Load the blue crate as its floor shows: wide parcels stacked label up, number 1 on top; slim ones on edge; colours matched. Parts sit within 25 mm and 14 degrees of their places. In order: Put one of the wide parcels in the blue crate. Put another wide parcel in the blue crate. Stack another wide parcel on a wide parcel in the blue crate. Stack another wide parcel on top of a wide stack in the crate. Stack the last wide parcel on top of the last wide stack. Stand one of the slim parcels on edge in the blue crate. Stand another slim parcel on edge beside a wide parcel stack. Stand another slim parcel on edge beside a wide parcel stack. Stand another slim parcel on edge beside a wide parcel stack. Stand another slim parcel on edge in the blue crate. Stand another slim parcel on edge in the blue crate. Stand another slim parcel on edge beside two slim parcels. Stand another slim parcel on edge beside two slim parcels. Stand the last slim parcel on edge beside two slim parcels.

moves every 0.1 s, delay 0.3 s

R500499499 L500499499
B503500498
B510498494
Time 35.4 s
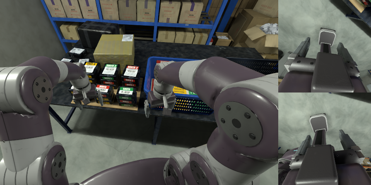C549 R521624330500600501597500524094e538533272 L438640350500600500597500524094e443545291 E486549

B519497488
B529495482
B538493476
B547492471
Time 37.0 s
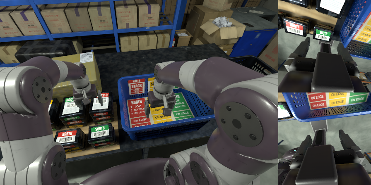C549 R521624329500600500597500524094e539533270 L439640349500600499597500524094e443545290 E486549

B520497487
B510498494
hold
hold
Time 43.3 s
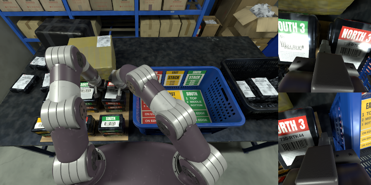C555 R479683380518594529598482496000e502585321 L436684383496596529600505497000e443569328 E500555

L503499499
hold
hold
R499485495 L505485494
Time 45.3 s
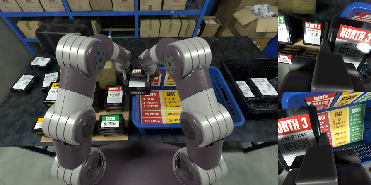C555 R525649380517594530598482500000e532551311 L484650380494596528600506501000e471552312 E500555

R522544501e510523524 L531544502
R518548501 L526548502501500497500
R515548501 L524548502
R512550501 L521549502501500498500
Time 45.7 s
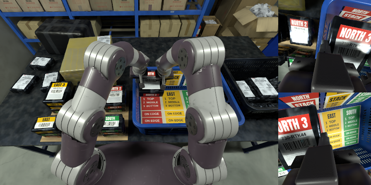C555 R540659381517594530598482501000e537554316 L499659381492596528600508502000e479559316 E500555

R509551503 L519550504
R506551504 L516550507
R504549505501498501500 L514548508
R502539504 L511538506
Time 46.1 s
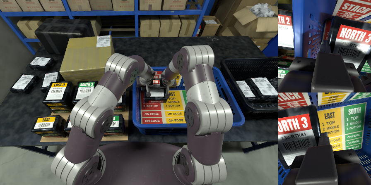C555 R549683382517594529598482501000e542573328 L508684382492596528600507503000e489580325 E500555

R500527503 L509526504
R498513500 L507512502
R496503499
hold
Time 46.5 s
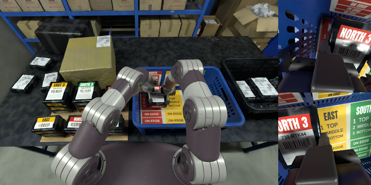C555 R552703384517594530598482502000e544589332 L512703384492596528600507502000e492597328 E500555

hold
L504496501501500498500
R495499500 L504497501
R493505504500498501500 L504503504501499498500
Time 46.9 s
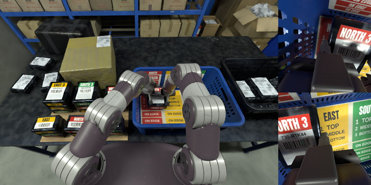C555 R553705385517594530598482502000e544591333 L512706385493596528600507502000e492598329 E500555

R492510508500497501500 L503509508501498498500
R494512507 L503510508
R496510505 L503508506
R498505501 L501503503
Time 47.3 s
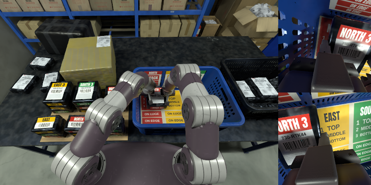C555 R552708387517594530598482503000e544593335 L512709386492596528600507504000e492601330 E500555

R500500499 L499498501
R500498498499499502500 L499495500
R500499499498499504500 L498493500
R500499498497500507500 L499490500
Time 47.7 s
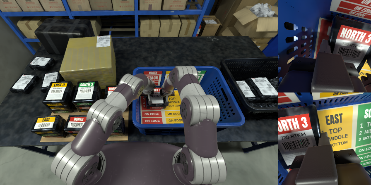C555 R553711388516594530598482504000e544597335 L511712387493596528600506504000e491604330 E500555

R500499497496501508500 L499487499
R501500497495501509500 L499486498
R500500498494500511500 L499485499
R497499499493500513500 L499483499
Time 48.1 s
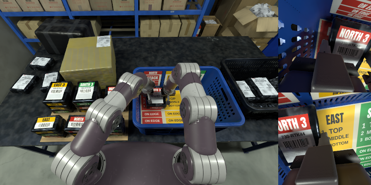C555 R553711388508596525599491504000e548594340 L511708388494595529600505504000e491601330 E500555

R490498500494500511500 L499485499
R484498500494500507500 L499487499
R481498499494500504500 L499488499
R479498499494500504500 L498488499
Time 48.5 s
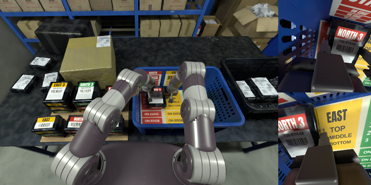C555 R552711388493598516600507504000e553596341 L511702388494596529600505504000e490596329 E500555

R480499499494500504500 L498489498
R482499499494499503500 L499490499
R488499499 L499493499
R494499499499500501500
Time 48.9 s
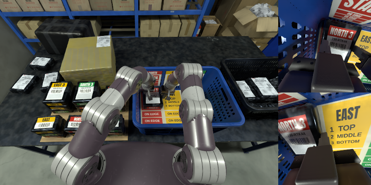C555 R544711388487599507599513503000e550599341 L511697388494596529600505504000e490592328 E500555

hold
hold
hold
hold
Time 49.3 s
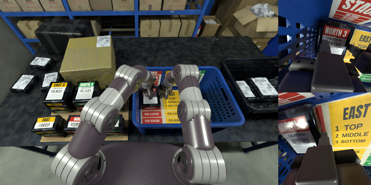C555 R541711387485599503599515503000e549600342 L511696388494596529600505504000e489590328 E500555

hold
R498499499 L498499498
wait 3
R501484499 L499498499
R502468499 L498495499
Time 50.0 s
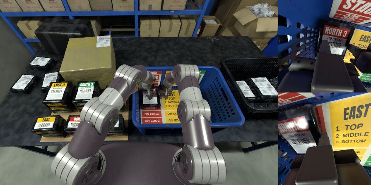C555 R541711388485599503599515503000e549600342 L511696388494596529600505504000e489590328 E500555

R499454499 L495484498
R494447499 L492472498
R491443499501500500500 L490462498
R489443498 L488458498
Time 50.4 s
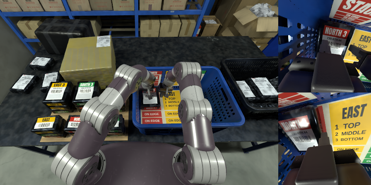C555 R541703387485599504599515503000e549590339 L510694387494596529600505504000e489588327 E500555

R487444498501500500500 L485454498
R484445498 L482452498
R479447498501500500500 L477452497501500500500
R474452498502499500500 L471455496
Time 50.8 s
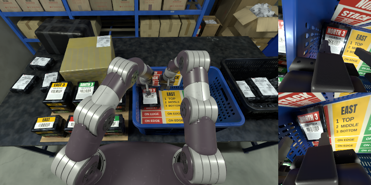C555 R538679387485599505599515503000e546572333 L506678387494595529600505504000e484574324 E500555

R465465497502499500500 L460466496
R456478497503500501500 L451478496500500501500
R451491497504500501500 L445491496501500501500
R450498496504500501500 L443499495
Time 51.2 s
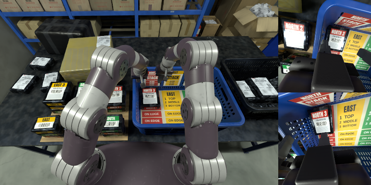C555 R529659387485598508599515504000e541561325 L496659387495595531600504504000e475560318 E500555

R450501496505499501500 L443502494501500501500
R451501496505499501500 L443501495
R451502496505500501500e486504498 L443502495501500501500e472494502
R451504496505500501500 L444504495
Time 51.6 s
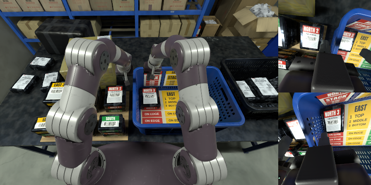C555 R508655386484598514599515504000e530560322 L473656385494595532600505504000e463554316 E500555

R450506497505500500500 L444506495501500500500
R451508496504499500500 L444508495502500500500
R452510496504499501500 L445510495
R453512496505500501500 L446512495501499501500
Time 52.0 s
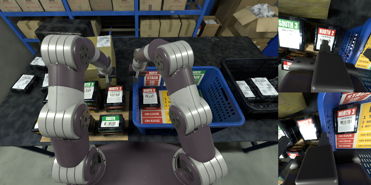C555 R487657384484597520599515506000e519563320 L449657384494594533600505504000e450552316 E500555

R453513496505500501500 L446512496
R453513496505499501500 L446513496501500501500
R453513497505499501500 L446513495502500501500
R453513497505500501500 L446513495502500501500
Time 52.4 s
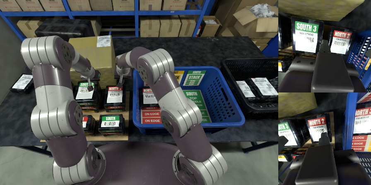C555 R466662383484595526599515507000e507571319 L426662382495594534600504504000e438556317 E500555

R454513497505500502500 L447513495
R456512497505499502500 L449512495501500501500
R464510497504499501500 L459510496501500501500
R475507498 L471507497
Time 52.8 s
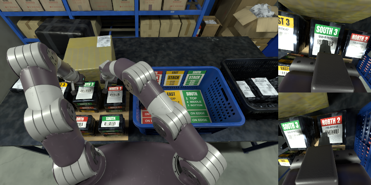C555 R446667382483593532598515509000e496583317 L402668381494593536600505504000e424563317 E500555

R488503499502500501500 L485503498
hold
hold
hold
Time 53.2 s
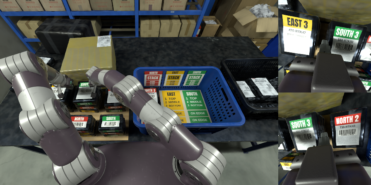C555 R432672381482592536598515510000e491594316 L387672380494593537600505504000e417568317 E500555

hold
hold
R502499499 L501499499
L502499499
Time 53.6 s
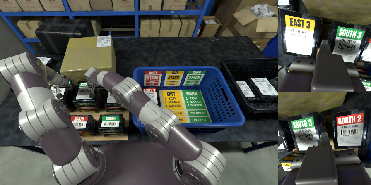C555 R431672381481591537598516510000e490594316 L386672380494593537600505504000e416568317 E500555

hold
hold
R502499499
hold
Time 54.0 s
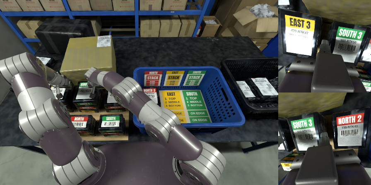C555 R432672381481591537598516510000e490594316 L386673380494593537600505504000e417568317 E500555

R500505498 L502504499
R498516497500499500500 L502515500501499500500
R497524497 L502522500
R497523498 L503522500
R496516498500500500500 L505516500
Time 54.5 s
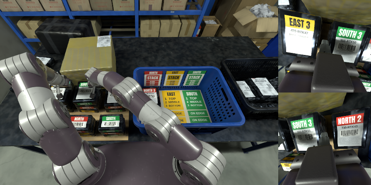C555 R431674381481591537598516510000e490597316 L386674380494593537600505504000e416570318 E500555

R495507498 L507506499
R496501498 L507500498
R498498498
hold
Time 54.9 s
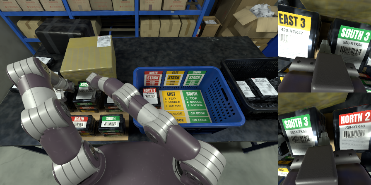C555 R429682380482591536598515511000e489606316 L388683380494593537600505505000e416575320 E500555

L503499499
hold
R501491496 L506491497
R503477491 L509478492
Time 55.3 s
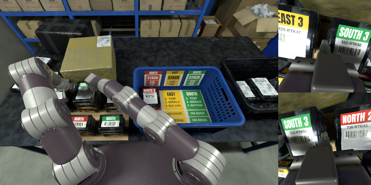C555 R428683380482592536598515511000e488607316 L388683380493592538600506505000e416575320 E500555

R511464489 L519466490
R525459489 L534463489
R537463492 L547467493
R545469496 L555473497
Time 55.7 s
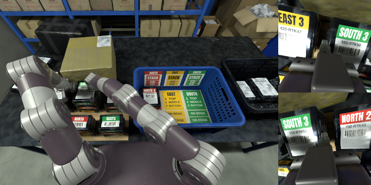C555 R430678378482592536598515511000e490595314 L390677378492592538600506505000e420568316 E500555

R548474498 L558478500
R547476499 L557480500
R547476499 L557479500500502498500
R547476498499500502500 L557478499
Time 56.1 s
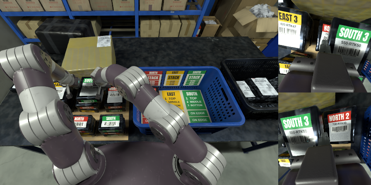C555 R447665377483591537598515511000e500572314 L407665377492592538600507506000e432556314 E500555

R548476498 L558478499
R549477499500501501500 L559479500
R549480499 L560481500
R550483499 L560485500
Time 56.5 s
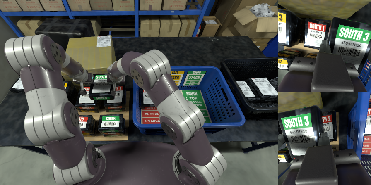C555 R469656376482592536598515510000e513558312 L429657377492592538600506505000e444548310 E500555

R550486499 L560488500
R551489499 L561492499500502498500
R551493499 L562494500
R551495499500500502500 L561497500
